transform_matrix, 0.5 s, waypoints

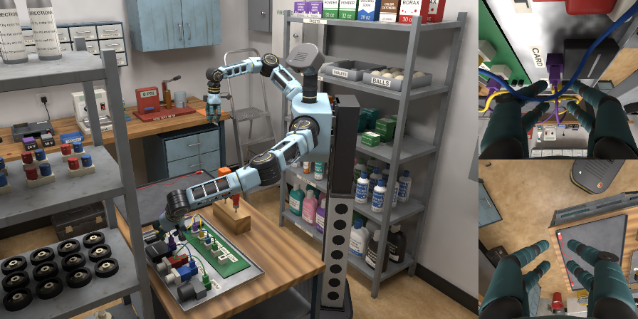R 521 -179 290, 8 4 -100, -44 90 0, 26, tips 18 -21 131, 19 21 131, -19 21 131, -19 -21 131. L 554 513 84, 39 -43 -81, 75 66 1, 32, tips 18 25 131, 19 -24 131, -19 -22 131, -19 22 131. Base. Camera 110 1639 884, 14 -90 -40, -99 -14 -2
right matrix: -0.893 -0.444 0.076 0.521 -0.443 0.896 0.039 -0.179 -0.085 0.001 -0.996 0.290; gripper: 0.026; thumb: 0.018 -0.021 0.131; index: 0.019 0.021 0.131; middle: -0.019 0.021 0.131; ring: -0.019 -0.021 0.131
left matrix: -0.531 0.755 0.385 0.554 0.618 0.656 -0.433 0.513 -0.579 0.008 -0.815 0.084; gripper: 0.032; thumb: 0.018 0.025 0.131; index: 0.019 -0.024 0.131; middle: -0.019 -0.022 0.131; ring: -0.019 0.022 0.131
base: 0.000 0.000 0.000

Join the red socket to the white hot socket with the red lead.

right matrix: -0.893 -0.444 0.075 0.521 -0.442 0.896 0.040 -0.179 -0.085 0.002 -0.996 0.290
left matrix: -0.530 0.755 0.385 0.508 0.620 0.655 -0.431 0.562 -0.578 0.010 -0.816 0.209; thumb: 0.018 0.026 0.131; index: 0.019 -0.026 0.131; middle: -0.019 -0.026 0.131; ring: -0.019 0.026 0.131
